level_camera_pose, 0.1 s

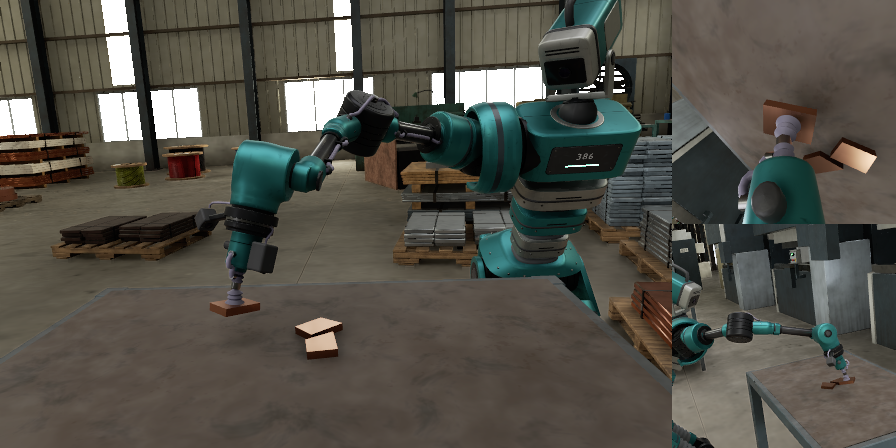R -147 228 608, -26 93 -26, 38 35 86, 0. Camera 1127, -1 20 98, 100 5 0
R463557402474593474538535586000

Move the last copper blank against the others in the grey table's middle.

R469557400475593473534535587000
